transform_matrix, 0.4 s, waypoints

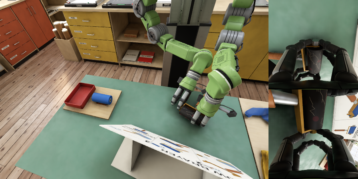R 451 -41 31, 60 -36 -71, 64 -32 70, 16, tips 19 -16 146, 18 16 146, -18 6 143, -18 -6 143. L 514 69 32, 0 0 -100, 85 -53 0, 16, tips 18 22 146, 18 -10 147, -18 -40 146, -18 36 146. Base. Camera 884 -123 603, -65 -20 -73, -21 97 -8
right matrix: 0.481 0.640 0.599 0.451 0.876 -0.320 -0.361 -0.041 -0.040 0.698 -0.715 0.031; gripper: 0.016; thumb: 0.019 -0.016 0.146; index: 0.018 0.016 0.146; middle: -0.018 0.006 0.143; ring: -0.018 -0.006 0.143
left matrix: 0.528 0.849 0.003 0.514 0.849 -0.528 0.000 0.069 0.001 0.003 -1.000 0.032; gripper: 0.016; thumb: 0.018 0.022 0.146; index: 0.018 -0.010 0.147; middle: -0.018 -0.040 0.146; ring: -0.018 0.036 0.146
base: 0.000 0.000 0.000

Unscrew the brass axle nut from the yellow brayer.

right matrix: 0.474 0.880 0.010 0.454 0.880 -0.474 -0.018 -0.043 -0.011 0.018 -1.000 0.030; gripper: 0.022; thumb: 0.019 -0.018 0.146; index: 0.018 0.020 0.147; middle: -0.018 0.009 0.143; ring: -0.018 -0.009 0.143
left matrix: 0.528 0.849 -0.001 0.514 0.849 -0.528 0.001 0.069 0.000 -0.001 -1.000 0.032; gripper: 0.001; thumb: 0.018 0.010 0.142; index: 0.019 0.006 0.140; middle: -0.017 -0.020 0.142; ring: -0.017 0.018 0.143
